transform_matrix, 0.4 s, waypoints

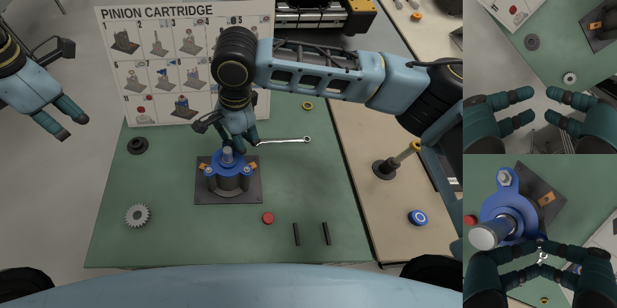R 410 -15 103, 0 0 -100, 82 57 0, 3, tips 19 -10 109, 19 9 109, -19 6 107, -19 -6 107. L 372 286 216, 0 0 -100, -60 -80 0, 14, tips 19 15 109, 19 -15 109, -19 -14 109, -19 14 109. Base. Camera 120 -1 545, 49 -1 -87, -3 -100 0
right matrix: -0.570 0.822 0.000 0.410 0.822 0.570 0.000 -0.015 0.000 -0.001 -1.000 0.103; gripper: 0.003; thumb: 0.019 -0.010 0.109; index: 0.019 0.009 0.109; middle: -0.019 0.006 0.107; ring: -0.019 -0.006 0.107
left matrix: 0.798 -0.603 -0.002 0.372 -0.603 -0.798 -0.002 0.286 -0.001 0.003 -1.000 0.216; gripper: 0.014; thumb: 0.019 0.015 0.109; index: 0.019 -0.015 0.109; middle: -0.019 -0.014 0.109; ring: -0.019 0.014 0.109
base: 0.000 0.000 0.000

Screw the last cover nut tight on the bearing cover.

right matrix: -1.000 -0.004 0.005 0.417 -0.004 1.000 0.000 0.001 -0.005 0.000 -1.000 0.102; gripper: 0.013; thumb: 0.019 -0.014 0.109; index: 0.019 0.014 0.109; middle: -0.019 0.012 0.107; ring: -0.019 -0.013 0.107
left matrix: 0.798 -0.603 -0.002 0.372 -0.603 -0.798 0.000 0.287 -0.001 0.002 -1.000 0.216; middle: -0.019 -0.014 0.108; ring: -0.019 0.014 0.108
